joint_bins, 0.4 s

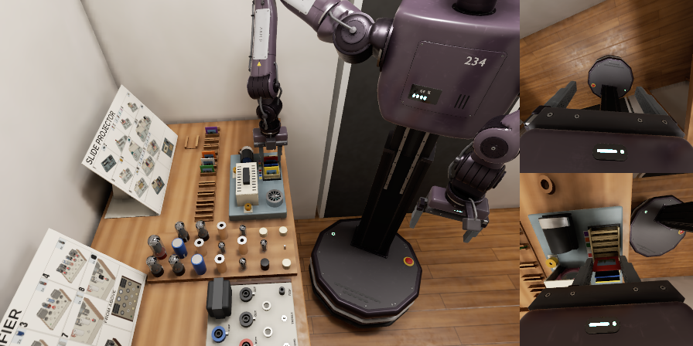R joints 41 118 -98 132 -35 -14 66, 148 -432 98, 0 0 -100, -49 87 0, 49. L joints 136 8 -143 136 -30 8 24, 305 97 197, 0 0 -100, 8 -100 0, 110. Torso joints 839. Base. Camera 866 -84 864, -60 -33 -73, -44 90 -4

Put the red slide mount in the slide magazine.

127 122 124 123 133 126 127 87 128 128 128 128 128 128 128 255 128 128 128 128
